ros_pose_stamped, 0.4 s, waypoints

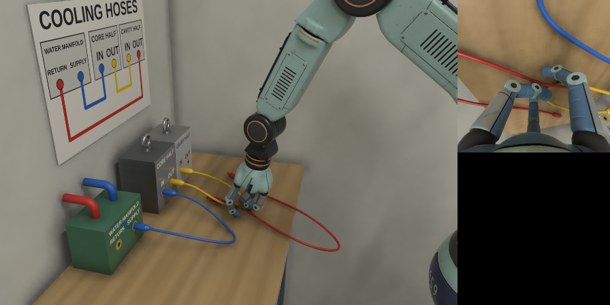R 447 -245 14, 15 -13 -98, 76 -62 20, 32, tips 0 23 117, 21 12 147, -21 12 146. Base. Camera 401 604 565, 10 -90 -41, -99 -11 0
pose: {position: {x: 0.4474, y: -0.2449, z: 0.0138}, orientation: {x: 0.899, y: 0.428, z: 0.039, w: 0.090}}
gripper: {position: 0.0319}
thumb: {thumb_x: 0.0000, thumb_y: 0.0226, thumb_z: 0.1166}
index: {index_x: 0.0214, index_y: 0.0124, index_z: 0.1467}
middle: {middle_x: -0.0213, middle_y: 0.0120, middle_z: 0.1464}
base: {forward: 0.0000, left: 0.0000, turn_left: 0.000}

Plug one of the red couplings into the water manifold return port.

pose: {position: {x: 0.4475, y: -0.2450, z: 0.0139}, orientation: {x: 0.898, y: 0.428, z: 0.040, w: 0.091}}
gripper: {position: 0.0170}
thumb: {thumb_x: 0.0000, thumb_y: 0.0235, thumb_z: 0.1157}
index: {index_x: 0.0109, index_y: 0.0059, index_z: 0.1462}
middle: {middle_x: -0.0103, middle_y: 0.0060, middle_z: 0.1464}
